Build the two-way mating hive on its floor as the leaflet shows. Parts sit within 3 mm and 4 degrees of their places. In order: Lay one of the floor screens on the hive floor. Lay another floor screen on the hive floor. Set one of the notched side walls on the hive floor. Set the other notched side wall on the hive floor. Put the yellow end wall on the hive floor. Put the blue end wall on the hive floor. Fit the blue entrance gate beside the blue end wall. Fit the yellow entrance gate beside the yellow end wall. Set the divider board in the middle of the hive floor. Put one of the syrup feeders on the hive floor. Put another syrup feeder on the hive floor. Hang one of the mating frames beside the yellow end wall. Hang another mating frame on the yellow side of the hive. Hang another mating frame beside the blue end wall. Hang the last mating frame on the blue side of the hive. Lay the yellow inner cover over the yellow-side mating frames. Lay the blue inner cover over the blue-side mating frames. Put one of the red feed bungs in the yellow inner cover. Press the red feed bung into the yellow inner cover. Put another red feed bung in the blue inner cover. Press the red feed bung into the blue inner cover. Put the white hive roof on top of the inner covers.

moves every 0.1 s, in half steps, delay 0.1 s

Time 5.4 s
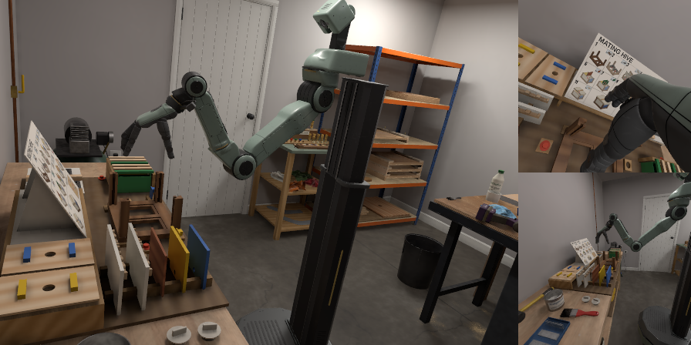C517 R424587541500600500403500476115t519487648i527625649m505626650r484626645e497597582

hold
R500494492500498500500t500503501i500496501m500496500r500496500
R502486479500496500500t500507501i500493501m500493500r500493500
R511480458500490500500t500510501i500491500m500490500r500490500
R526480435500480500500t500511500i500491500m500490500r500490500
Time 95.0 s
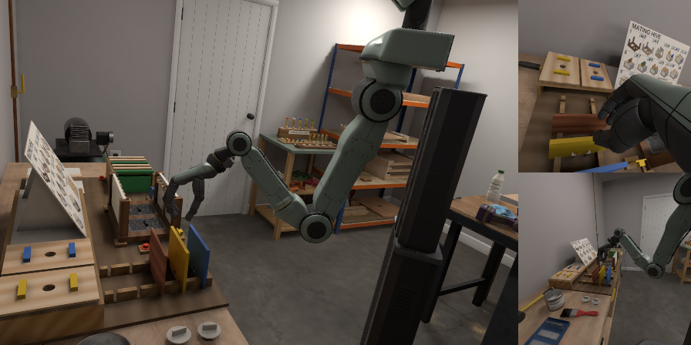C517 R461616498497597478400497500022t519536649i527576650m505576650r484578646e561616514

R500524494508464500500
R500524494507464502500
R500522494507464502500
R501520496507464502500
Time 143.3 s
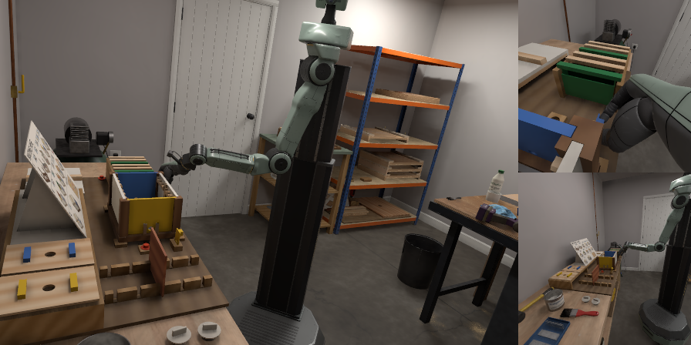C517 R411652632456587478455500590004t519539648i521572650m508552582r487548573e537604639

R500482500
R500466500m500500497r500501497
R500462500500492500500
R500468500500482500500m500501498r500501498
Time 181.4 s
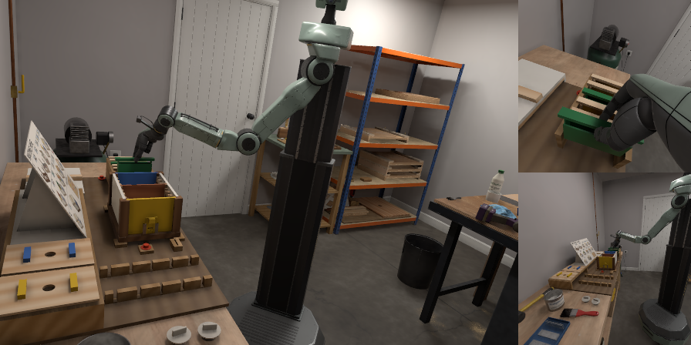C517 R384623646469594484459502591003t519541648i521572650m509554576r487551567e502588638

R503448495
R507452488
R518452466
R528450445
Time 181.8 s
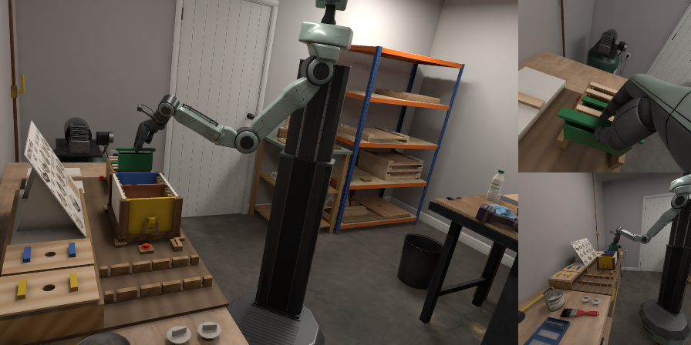C517 R385612645470594484459502591003t519541648i521572650m509554576r487552567e500586638

R536454426
R540460417
R540466410
R539470408
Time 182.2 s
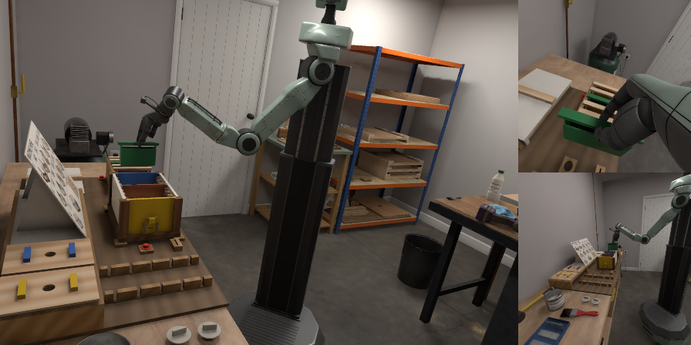C517 R392602630469594484459502591003t519541648i521573650m509554576r487552567e501587631

R537476407
R536480405
R538484405
R538488405
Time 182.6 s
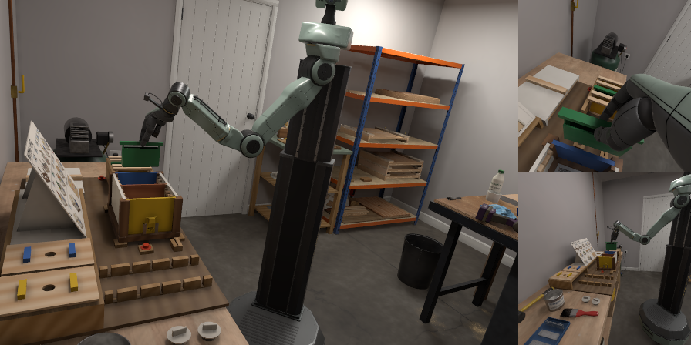C517 R400596610469594485459502591003t519541648i521573650m509554576r487552567e504586621

R538492403
R538496403
R538502405
R537508407
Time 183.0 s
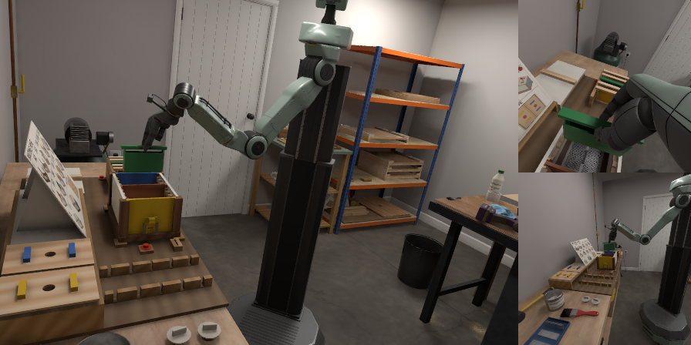C517 R409595589469594485459502591003t519541648i521573650m509554576r487552567e507584611

R532514421
R526518437
R517522462
R508522485t503516495
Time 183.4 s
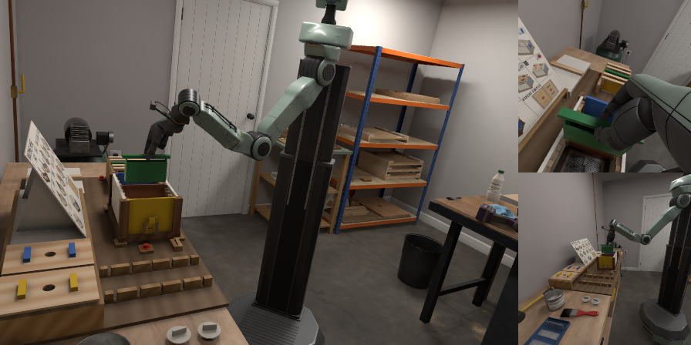C517 R416598571469594485460502591003t519541648i521573650m509554576r487552567e510582602

R504514499
hold
hold
R501516498
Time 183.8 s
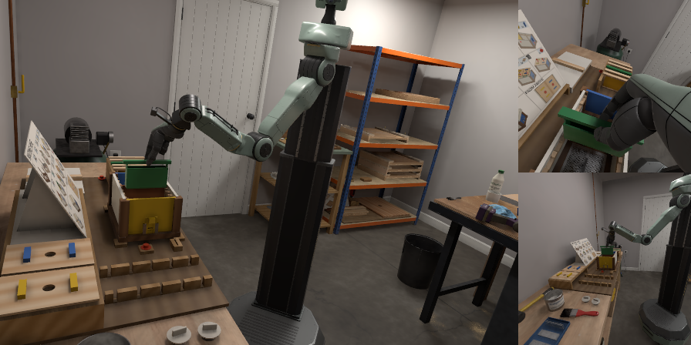C517 R417601569469594484459502591003t520541648i521572650m509554576r487552567e511583602

R501536498500502500500
R501554498
R500566500
R502572499
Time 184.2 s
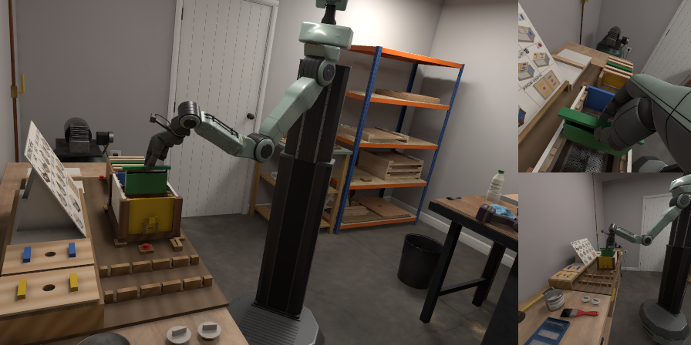C517 R418608568469594485460502592003t520541648i521572650m509554576r487552567e513585603

R502566499
R502552501
R501536502
R500524500
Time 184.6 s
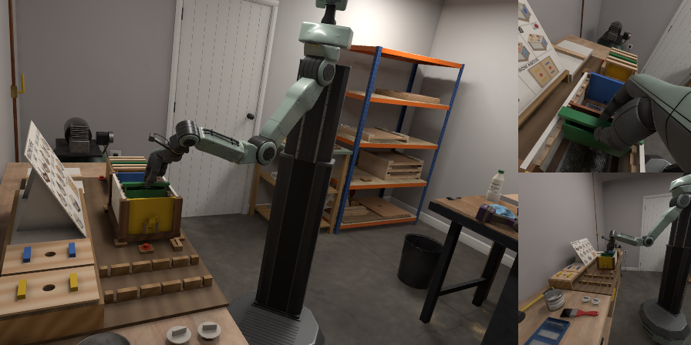C517 R418623568470594485460502592003t520541648i521572650m509554576r487552567e515587605

R500520500
R500510500
hold
hold
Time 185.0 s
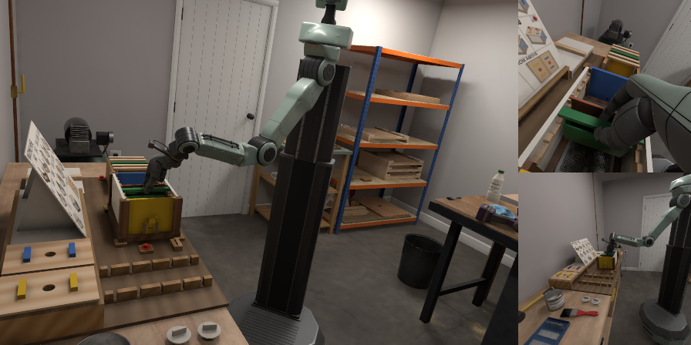C517 R418627568469594485460502592003t520541648i521572650m509554576r487552567e516588606

Rt501508498i501492498
Rt501500500i500499500
Rt500499500i500501500
R502500499
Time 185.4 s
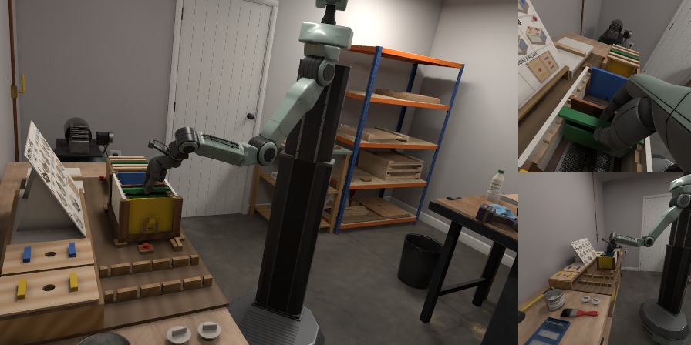C517 R418627568469594485460502592005t520540649i521574650m509554576r487552567e516588606

Rt500499500i500501500
hold
Rt500499500i500501500
hold
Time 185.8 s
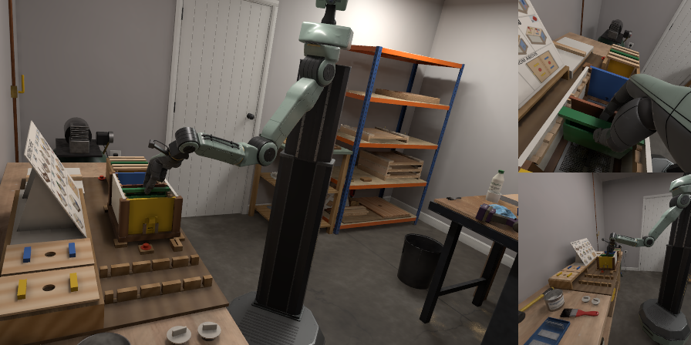C517 R418627568469594485460502592007t520539649i521575650m509554576r487552567e516588606

hold
Rt500498500m500499505r500498504
R500500500502500501500m500500505r500499506
R499498498507500504500m500499504r500498507
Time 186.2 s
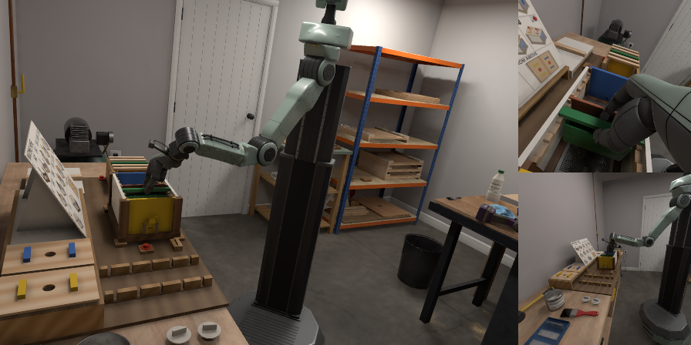C517 R418627568469594485460502592008t519537649i521576650m509553578r487550570e516588606

R501496496514500506500m500497505r500499506
R503496495519500509500i499500500m500498506r500499506
R503496495522500513500
R504496493524500512500
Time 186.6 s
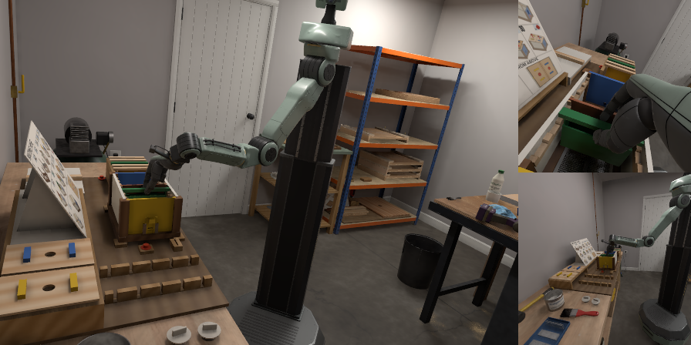C517 R418627568464593496460489591008t519537649i521576650m509551585r487549578e517587604

R502496493524500512500m499500503
R503496495524500512500m499500503r500500501
R502498499519500509500m500501502
R499500502512500507500m500501501
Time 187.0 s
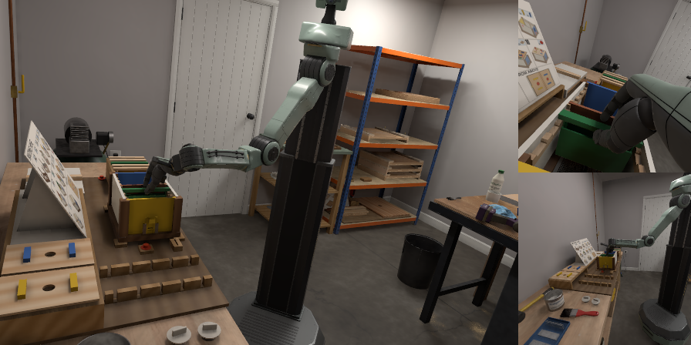C517 R418626568455589512462469587008t519537649i521576650m508551588r487549579e518585599

R496500507m500501501
R495498512502500501500
R495500512
hold
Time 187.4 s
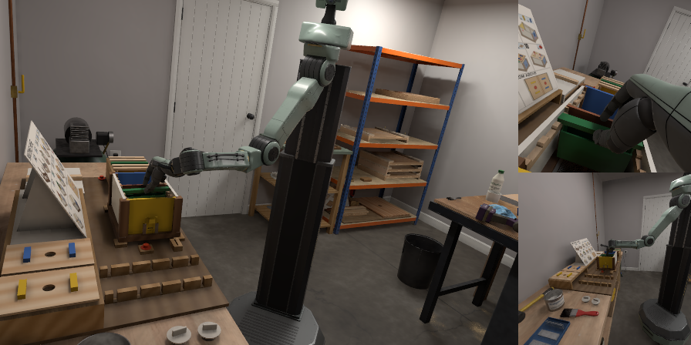C517 R417625570453587516463464586009t519536649i521576650m508552589r487549580e518585599

hold
hold
hold
R501484498t500499500i500501500
R501470498
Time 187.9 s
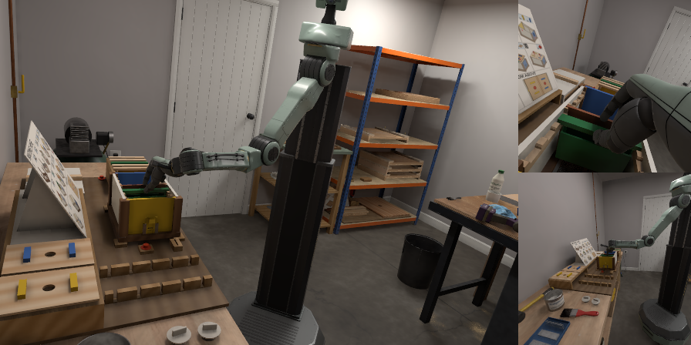C517 R417626570453587516463464586009t519536649i521576650m508552589r487549580e518585599

R494468510498500501500t500499500
R484474531496500499500
R471478560495500497500
R460482583495500495500
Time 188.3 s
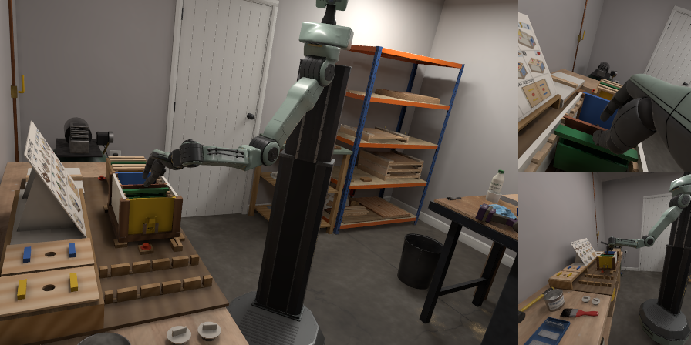C517 R415619572453587515463466586010t519535649i521577650m508552590r487549580e518586601

R455488595493500496500
R456494597493500498500
R458498596493500498500
R458500596493500498500
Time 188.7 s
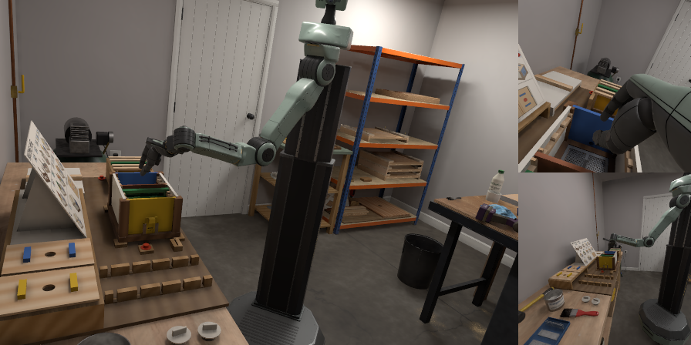C517 R406617592456589510462472588010t519535649i521577650m508552590r487549580e515590611

R458502596493500498500
R458504596493500498500
R458506598493500496500
R460508596493500496500
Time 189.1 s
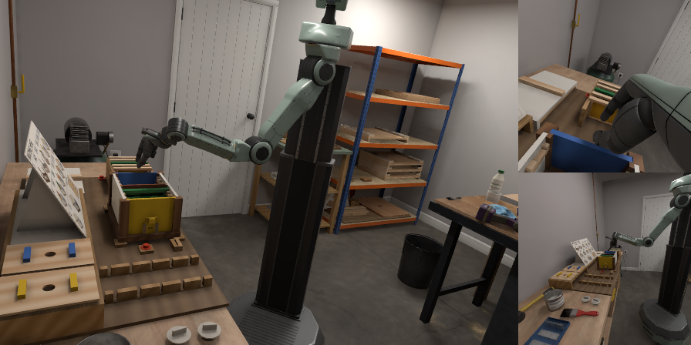C517 R396617613459591505461478589010t519535649i521577650m508552590r487549580e512591621

R460508596493500498500
R458510596493500498500
R458512596491500496500
R460516596491500496500
